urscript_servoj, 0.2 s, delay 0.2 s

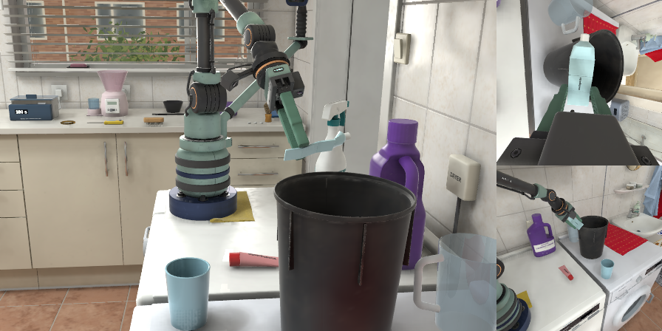R joints 26 -8 124 21 -72, 424 -207 275, 62 -30 -73, 48 -59 65, 38. Camera 870 -901 475, -60 75 -28, 78 63 1
servoj([0.4538, -0.1358, 2.1569, 0.3641, -1.2498])
rq_move(134)

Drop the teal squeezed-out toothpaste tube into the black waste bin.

servoj([0.4597, -0.0376, 2.0051, 0.3960, -0.9395])
rq_move(148)
